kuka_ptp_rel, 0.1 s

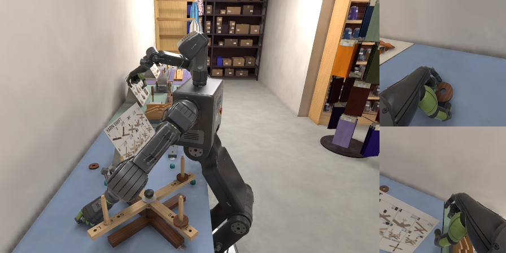R joints 115 65 -90 117 -99 82 -127, 461 -265 375, 1 1 -100, 100 0 1, 39, tips 15 10 115, 15 84 115, 6 43 74, -10 41 66, -21 39 60. L joints 37 78 -90 120 -6 -61 157, 378 383 6, 43 -24 -87, -49 -87 0, 39, tips 16 -9 115, 15 -84 116, 7 -43 74, -10 -40 66, -22 -39 59. Torso joints 464. Base. Camera -213 1007 772, 24 -88 -42, -96 -27 1

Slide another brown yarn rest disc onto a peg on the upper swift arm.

R: GRIP(39.1)
L: GRIP(36.3)
L: SET_thumb({thumb_x 0.8, thumb_y -3.3, thumb_z -3.8})
L: SET_index({index_x 0.5, index_y 5.1, index_z -6.6})
